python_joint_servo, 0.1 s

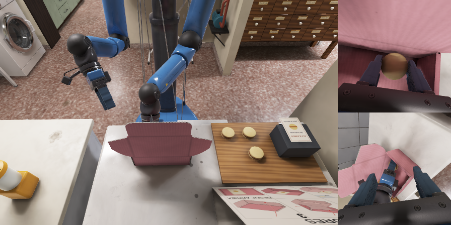R joints 11 2 121 29 -87 -130, 542 -199 194, 60 37 -71, -56 -44 -70, 75. L joints -31 28 63 -19 -61 -144, 653 -50 50, 57 0 -82, 0 -100 0, 51. Torso joints 760. Base. Camera 972 16 673, -63 0 -77, 1 100 -1
right.servo_j([0.200, 0.030, 2.112, 0.505, -1.523, -2.271])
right.gripper.move(0.075)
left.servo_j([-0.537, 0.483, 1.092, -0.337, -1.065, -2.518])
left.gripper.move(0.051)
torso.move(0.760)
base.move(0.000, 0.000, 0.000)

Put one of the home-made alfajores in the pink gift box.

left.servo_j([-0.536, 0.491, 1.023, -0.348, -1.003, -2.495])
left.gripper.move(0.050)
